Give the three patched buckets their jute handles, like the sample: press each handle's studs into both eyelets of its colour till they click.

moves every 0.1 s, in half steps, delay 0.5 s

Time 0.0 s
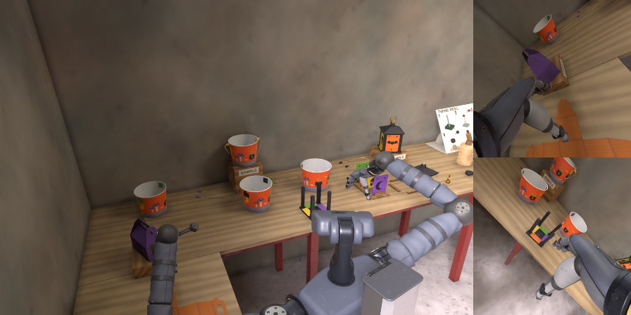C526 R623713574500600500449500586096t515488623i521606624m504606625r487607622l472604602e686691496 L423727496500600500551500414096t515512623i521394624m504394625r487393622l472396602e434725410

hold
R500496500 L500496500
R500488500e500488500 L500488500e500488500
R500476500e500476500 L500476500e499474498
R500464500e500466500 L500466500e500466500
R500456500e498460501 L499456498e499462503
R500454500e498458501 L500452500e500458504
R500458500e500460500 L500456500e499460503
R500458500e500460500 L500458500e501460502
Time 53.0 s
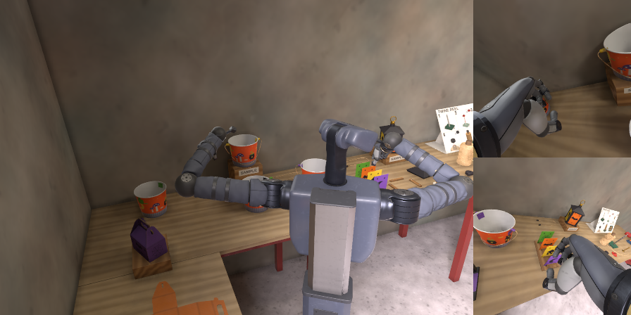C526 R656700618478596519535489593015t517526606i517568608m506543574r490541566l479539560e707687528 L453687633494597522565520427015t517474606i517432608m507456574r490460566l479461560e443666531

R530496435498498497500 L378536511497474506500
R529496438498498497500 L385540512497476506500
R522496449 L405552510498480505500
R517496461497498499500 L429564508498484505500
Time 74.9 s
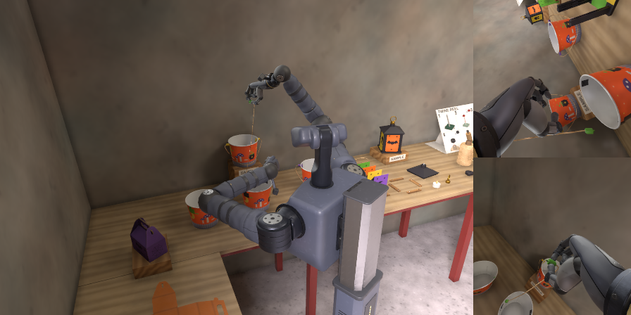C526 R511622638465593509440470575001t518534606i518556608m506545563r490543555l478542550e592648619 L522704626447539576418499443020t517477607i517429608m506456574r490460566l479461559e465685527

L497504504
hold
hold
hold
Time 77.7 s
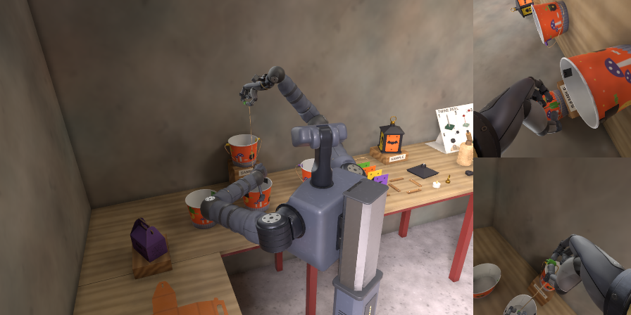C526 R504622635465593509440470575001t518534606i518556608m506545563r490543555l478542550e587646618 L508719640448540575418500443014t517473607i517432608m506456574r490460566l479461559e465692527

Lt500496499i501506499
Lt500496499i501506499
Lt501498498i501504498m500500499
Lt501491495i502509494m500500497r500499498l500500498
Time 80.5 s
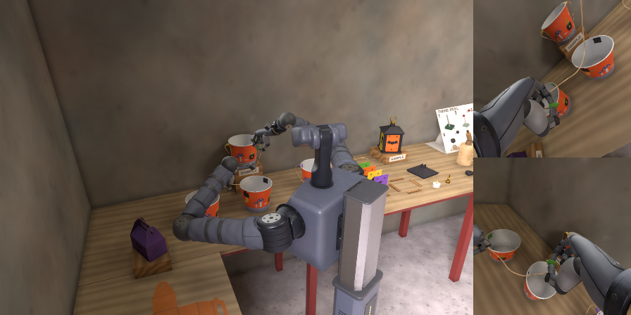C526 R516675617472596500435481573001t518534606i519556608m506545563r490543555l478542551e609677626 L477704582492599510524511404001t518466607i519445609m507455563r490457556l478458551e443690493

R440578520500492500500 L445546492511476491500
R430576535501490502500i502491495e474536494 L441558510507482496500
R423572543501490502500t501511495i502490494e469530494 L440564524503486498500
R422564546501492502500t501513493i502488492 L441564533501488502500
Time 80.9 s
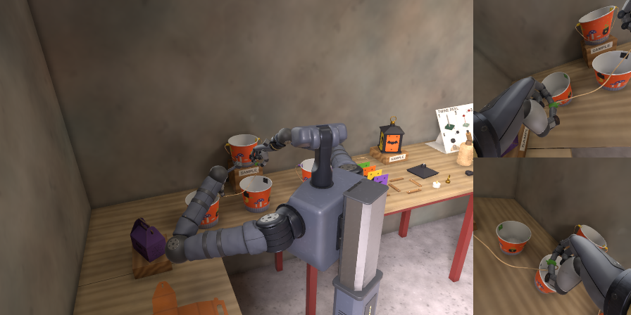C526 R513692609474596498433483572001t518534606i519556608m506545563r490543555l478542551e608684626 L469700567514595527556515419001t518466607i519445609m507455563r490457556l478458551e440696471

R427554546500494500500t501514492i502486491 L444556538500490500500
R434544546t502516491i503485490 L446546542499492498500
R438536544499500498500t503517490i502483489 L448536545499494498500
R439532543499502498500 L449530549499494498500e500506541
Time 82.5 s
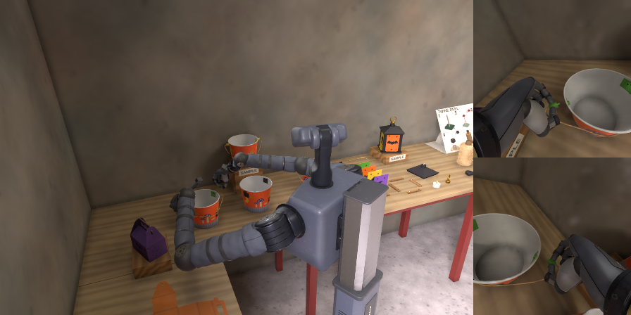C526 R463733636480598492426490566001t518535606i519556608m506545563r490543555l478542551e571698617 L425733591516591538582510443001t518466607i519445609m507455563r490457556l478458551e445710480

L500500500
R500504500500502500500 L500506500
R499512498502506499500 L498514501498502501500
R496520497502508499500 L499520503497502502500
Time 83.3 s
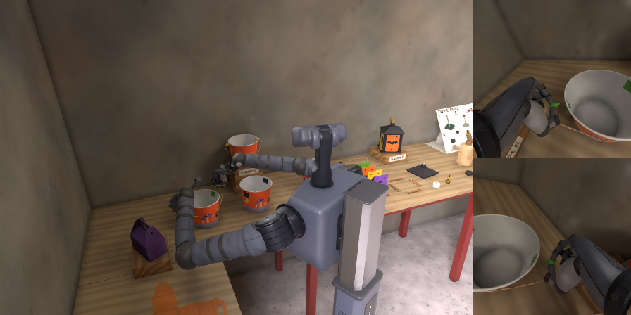C526 R462734637480598492426490567001t518534606i519556608m506545563r490543555l478542551e570699616 L424734592515591539582510443001t518466607i519445609m507455563r490457556l478458551e446710481

R492504491500502500500 L508504509
R492500491 L509500511
R493498492 L508500509
R493498492500502500500 L507498508
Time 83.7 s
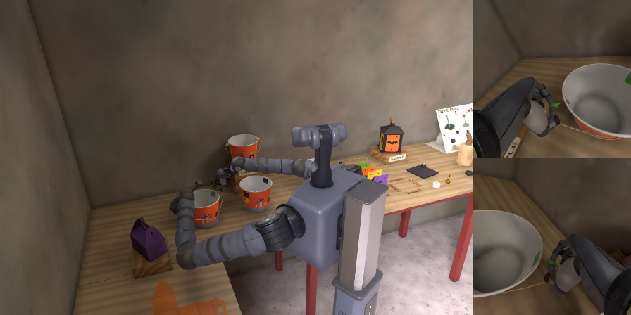C526 R461738637480598495430490571001t518534606i519556608m506545563r490543555l478542551e568701615 L424738593515592536580510441001t518466607i519445609m507455563r490457556l478458551e446711482

R492498491500504500500 L508498507500498500500
R491500489500504500500t501509496i501491495 L509498509500494500500
R491500489500504500500t502510495i501489494 L510500510500494500500
R492500491498504501500t503512494i502488492 L510500510502496499500
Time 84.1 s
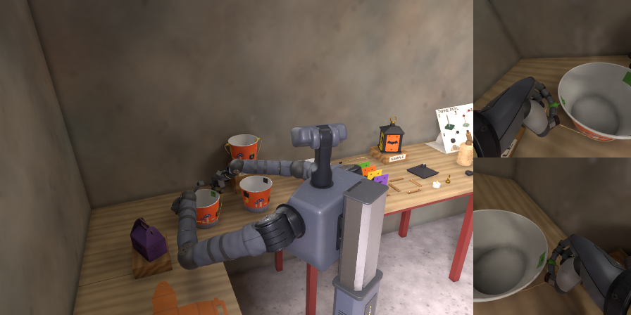C526 R459740635481598495431490572001t518534606i519556608m506545563r490543555l478542551e566701614 L425740595515592537580510441001t518466607i519445609m507455563r490457556l478458551e447712483

Rt503514493i503486491
R494500490t504516492i504485490
R494500490t504517490i504483489
hold
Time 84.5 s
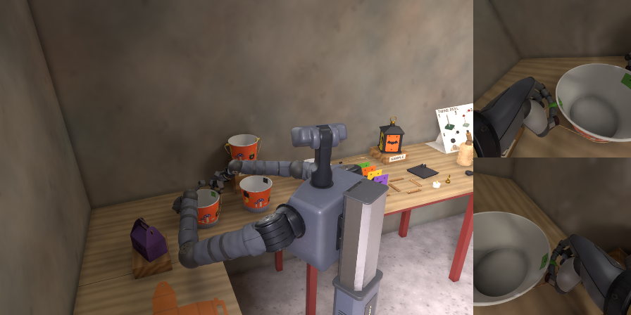C526 R458739634481598496433490573001t517534606i519556608m506545563r490543555l478542551e565701613 L426739596514592537582510443001t517466607i519445609m507455563r490457556l478458551e448712485

hold
R491500489t504517491 L509502509500498500500
R489502485 L513502511500494500500
R488502484500500500500 L514502513499492498500
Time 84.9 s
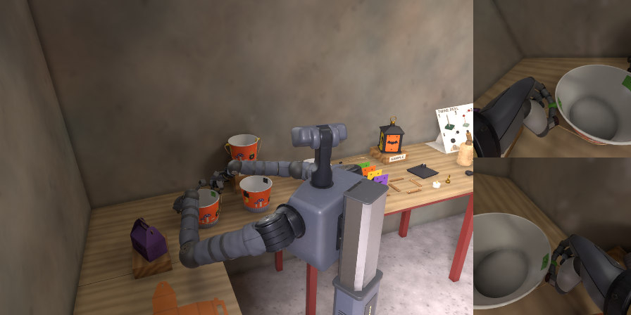C526 R458739634480598496435490575001t517535606i519556608m506545563r490543555l478542551e564701612 L426739597513592537583511445001t516466607i519445609m507455563r490457556l478458551e448713485

R488500484 L514500513501494497500
R488500482 L517500514502496499500
L516502512500496500500
hold
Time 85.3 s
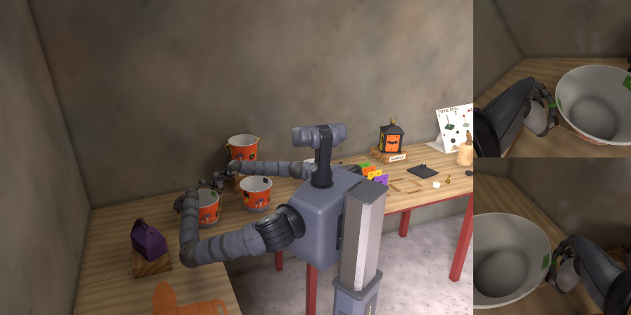C526 R457740633480598496435490575001t517535606i519556608m506545563r490543555l478542551e564701612 L426739597513592538583511446001t516466607i519445609m507455563r490457556l478458551e448713486

hold
hold
R493500488 L511502508502504499500
R498500492 L506500503502508499500t507481489i504519487
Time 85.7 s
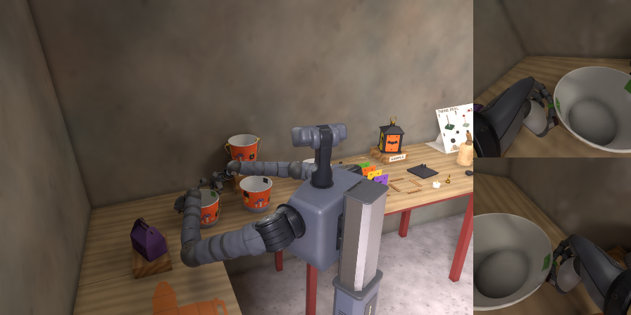C526 R457740633481598496435490576000t516535606i519556608m506545563r490543555l478542551e563701612 L427739598511592538587510451001t515466606i519445609m507455563r490457556l478458551e449713487

R500500496500500500500 L503500498500508500500
R503500501 L500500496498508501500
R504500503 L498500497498506501500
R505500504 L497500495500504500500
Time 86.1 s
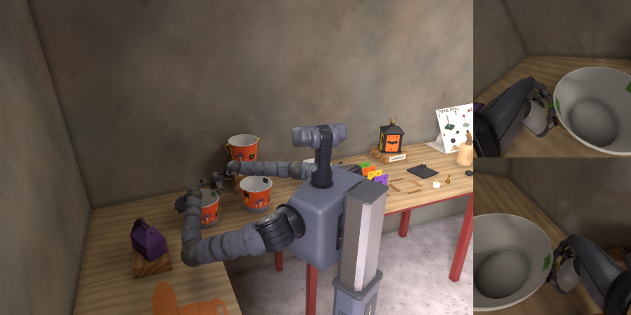C526 R457740633481598496435490576000t516535606i518556608m506545563r490543555l478542551e563701612 L427739598511592538587510452001t514466606i519445609m507455563r490457556l478458551e449713488

L498500497500502500500
Rt503515492i503485490
Rt504517490i504484488
hold
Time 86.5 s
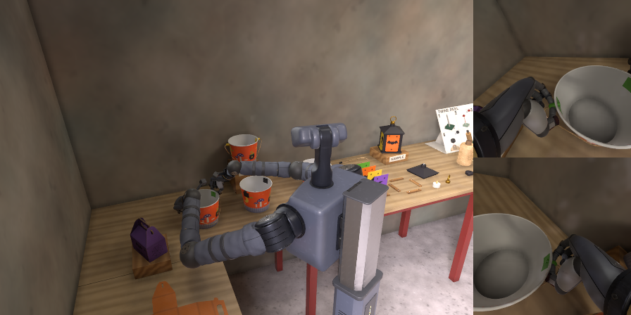C526 R457740633480598496435490576001t517535606i519556608m506545563r490543555l478542551e564702612 L427739597513592537584510447001t517466607i519445609m507455563r490457556l478458551e448713486

Rt502513493i502487492 Lt503485491i503514491
R501500502t500505498i501495498 L499500498500500500500t501495497i501505497
R500500500500500500500t499499500i500501500 L500500500500502500500t500501500i500499500
Rt499498500i499502500 Lt500502500i500498500
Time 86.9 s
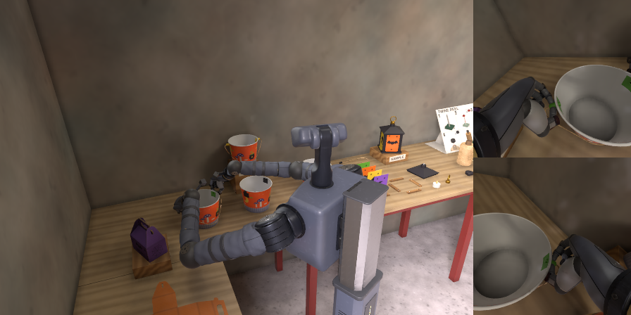C526 R458740633480598496435490575001t518535606i519556608m506545563r490543555l478542551e564702612 L427739597513592537583510446001t518466607i519446609m507455563r490457556l478458551e448713486

Rt500497500i500503500 Lt500504500i500498500
Rt500496500i499503500 Lt500505500i500497499
Rt499490501i498511499m500499505r500498504l501498503 Lt499511499i499487498m500501505r500502504l500502504
Rt499493501i498509499m500498507r500499503l501497504 Lt499507499i498489499m500502507r500501503l500501503
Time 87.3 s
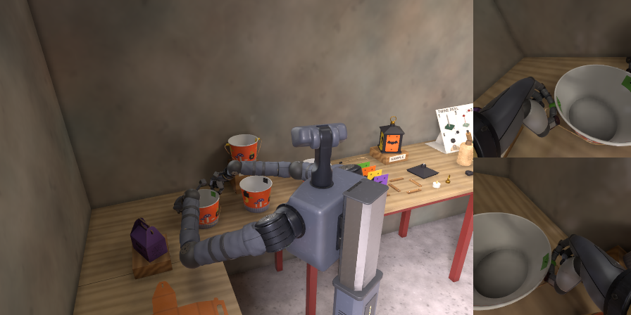C526 R458740633480598496435490576001t519534606i519556608m506545563r490543555l478542551e564702612 L427739597513592537583510445002t518467607i519445609m507455563r490457556l478458551e448713486

Rt499497500m500498507r500498507l500499504 Lt499501500m500502508r500502507l501502506
R500498500500498500500t500505499i501495500m500500507r500498508l501499506 Lt500495500i500505500m500500507r500502508l501502506
R501498502497490504500i500495500 L499500498500504500500i500505500e494492494
R500498504497482506500t500505500 L501500497502508499500t501495500i501505500l500500503
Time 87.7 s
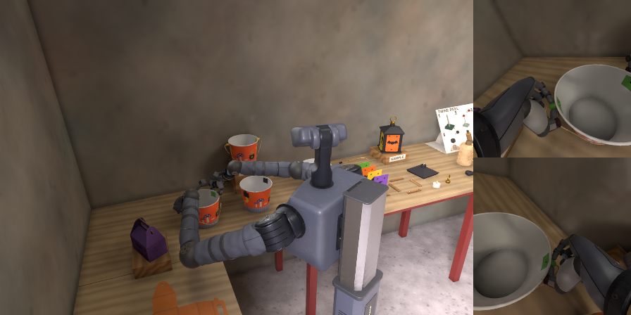C526 R458740633481598496435490575007t518530606i518560608m506545563r490543555l478542551e564702612 L427740597513592537583510445009t518472607i519441608m507455563r490457556l478458551e448713486

R500500504496480505500i500495500e514496508 L502498499502508499500i500505500
R500500500497486502500m500500501 L504500500502508499500i501505500
R499498498498494501500t500502500i501495500 Lt500498499i501505500
Rt500503500i500495500 L500500500t500497499i501505500
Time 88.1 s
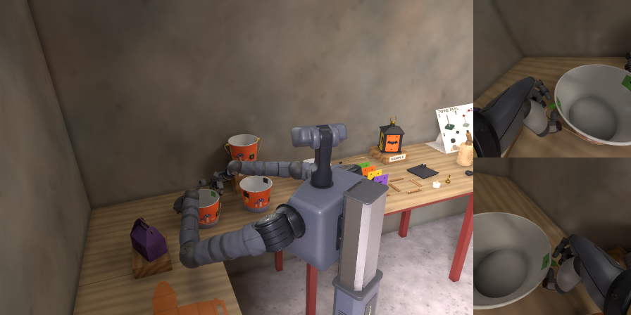C526 R458740633480598496434490574012t517527606i518565608m506543572r490540564l478539557e564702612 L427740597514592537583510445014t517474607i517434608m507457573r490460564l479461558e448713486

Rt500504500i500495500 Lt499496500i500505500
Rt500504500i500497500 Lt500496500i500505500
Rt501502498i501497498 Lt500497499i500503498r500500499
Rt501509494i502490493m500500497r500501498l500501498 Lt501490494i502509493m500500497r500500497l500500498
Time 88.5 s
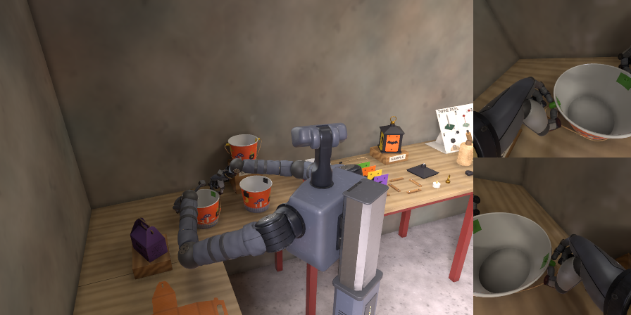C526 R457740633478597491426490566006t517531606i518560608m506544574r490540566l479539559e567701614 L427740596516591537579510440007t518470607i518440608m507457574r490460566l478461560e447712484

R498502497500506500500t502515490i503485489r500500497l501500497 L504502503500494500500t502484490i503515488l501500497
R494500494499512503500t502517490i503484489m500500497l501500497 L506500506500490500500t502483490i503516489m500500497r500500497
R491500489499516503500t502517491i504483489m500500497r500500497l501501498 L509498509502488499500t502483491i503517490m500500497r500500497l501499497
R491500484498518501500m500500497r500500497l501500498 L513498511502486499500i503517489m500500497r500500497
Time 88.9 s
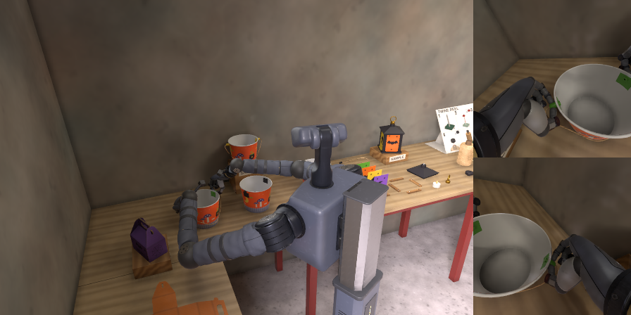C526 R457739633478597490426490566002t517533607i518557609m506544574r490540566l479539559e567701614 L427739597516591537579510440003t517468607i518444609m507457574r490460566l478461560e447712484

R490500483498516501500m500500497l500500498 L514500513502488499500i503518489m500500497r500500497l500500498
R488500482498512501500m500500497r500500497l500500498 L515500515502490499500m500500497r500500497l500500498
R488500484498506501500 L514500513502494499500
R488500482498502501500i504482488m500500497r500501497l500501498 L514500513t506484490i504518488m500500497r500499497l500499498
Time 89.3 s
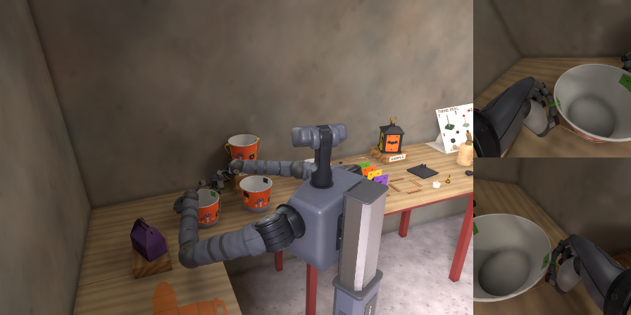C526 R457740634477597492430489571000t517535605i520556607m506544571r490540563l479539556e566702614 L427740597514591538582510444000t517466605i520444607m507456571r490460563l479461557e448712485

L514500513
Rt507516491m500500497r500501498l500501498 Lm500500497l500499498
hold
Lt507484491m500499498r500499499
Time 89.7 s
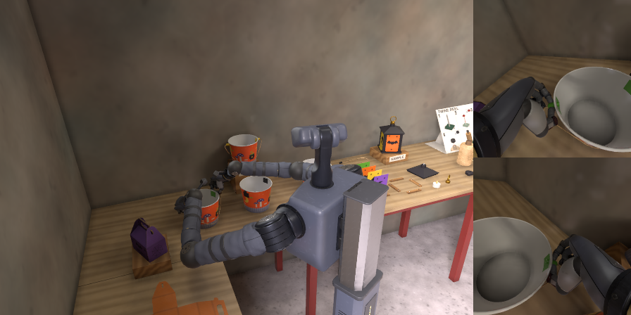C526 R457740633476597494439490579000t514536605i518557608m506544567r490540560l479540554e564702612 L427740598511591540587510453000t514465606i519444608m507456567r490460559l479460554e449714487

R490500483m500501499r500501499l500501499
R492500486501492502500 L511500508500504500500
R495500491501488502500 L509500504500508500500i504517489r499498499l500499499
R498498497500486500500r499501499 L504500500500510500500
R502498499500484500500 L501498497500510500500
R503498501502488499500 L498498497500508500500
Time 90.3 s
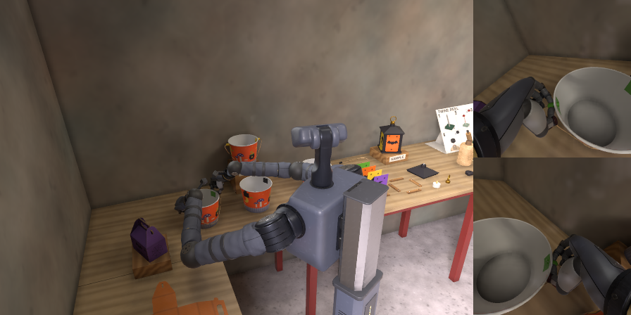C526 R457740633476597494440490579000t514536605i518557608m507544563r490541557l478541551e564702612 L427740598511591540588510453000t514465605i519444608m507456563r490459557l478459552e449714487

R504500503502492499500 L496498497498506501500
hold
L499500498
hold
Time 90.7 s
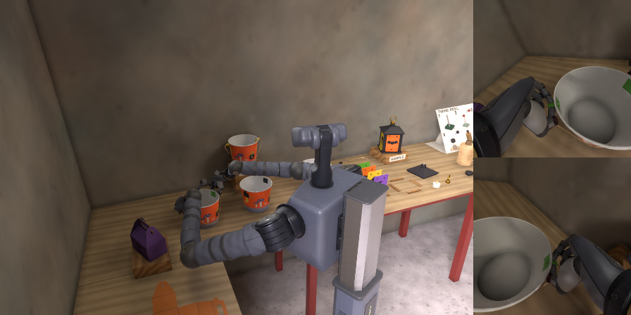C526 R457740633476597492435490575000t515535605i519556608m506545563r490542556l478542551e565702613 L427740597513591539586510449000t515465606i519444608m507455563r490457556l478458551e448713486

R501500502
Rt503513494i503487492 Lt503487492i503513492
R500500500500498500500t501504498i501495498 L500500500500502500500t501495498i501505498
R499500498t500499500i500501500 Lt500501500i500499500
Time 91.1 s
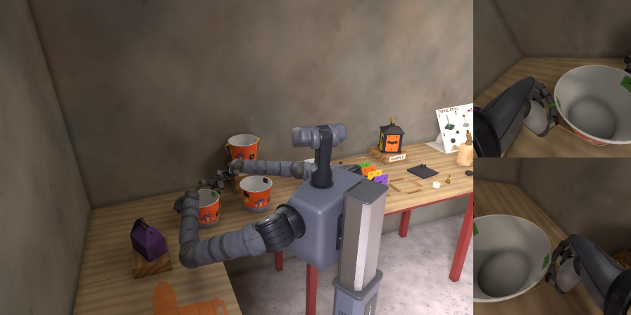C526 R457739633477597492430489570000t518535606i519556608m506545563r490542556l478542551e567702613 L427739597514591538583510445001t517466606i519444608m507455563r490457556l478458551e448713485

Rt500498500i500502500 Lt500502500i500498500
Rt500496500i500503499 Lt500504500i500497500
Rt500496500i500504500 Lt500505501i500497499
Rt499490501i498511499m500499505r500500503l500498504 Lt499510501i498489499m500501505r500502504l500502503
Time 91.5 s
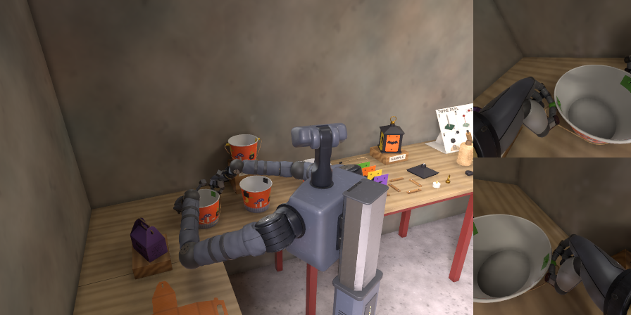C526 R457740633477597492430489571000t518535606i519556608m506545563r490542556l478542551e566702613 L427740597514591538583510445001t518466606i519444608m507455563r490457556l478458551e448713485

Rt499494501i498509500m500498507r500499503l500499503 Lt500505500i499491500m500502507r500501504l501503505
Rt500497500i499506500m500498508r500498507l501498506 Lt500502499m500501509r500502507l501503505
R500498500m500500506r500500504l501499502 Ll501501505
R501494502m500501504r500500503l500500502 L500494500m499499504r500500504
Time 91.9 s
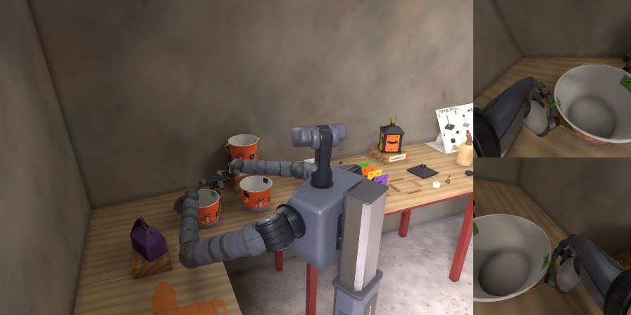C526 R457740633477597492429489570004t518532606i519558608m506545563r490542556l478542551e566702613 L427740597514591538583510444005t518468606i519442608m507455563r490457556l478458551e448713485

R502484503m500501503r500500502l500500502 L499484498m499499503r500500502l500500503
R506468506r500500502 L493468492r500500502
R512452509r500500502 L490452487m500500501
R521434513r500500502l501500502e517464518 L488434475r500500502
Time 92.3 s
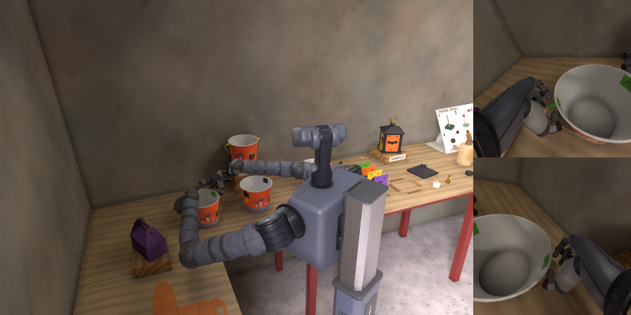C526 R457740633477597491429489570015t517525607i517568607m506543569r490541560l478540554e566702613 L427740597514591538583510445016t517475607i517432608m507457569r490459560l478461555e448713485

R533420514499500498500 L490422462498502501500
R549414502499498498500 L498416444497504502500
R564416487498498497500r500499501 L511420425495506503500e477460442
R579426469496498497500 L528428406494510506500
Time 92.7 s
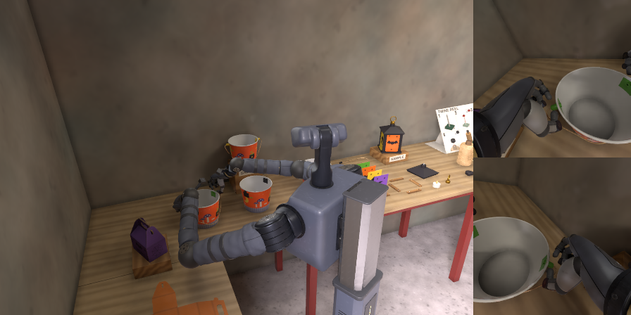C526 R458736634477597491429490570015t518525606i517568608m506544574r490541563l478540557e567701614 L427736596515591538583510445016t517475606i518432608m506456574r490459564l478461559e447711485

R591436454495498496500 L539438393492512507500
R599448447497498495500e576476521 L545450383490512506500
R602456445496496493500 L547460380490512506500
R604464444494496494500 L549466379491512508500
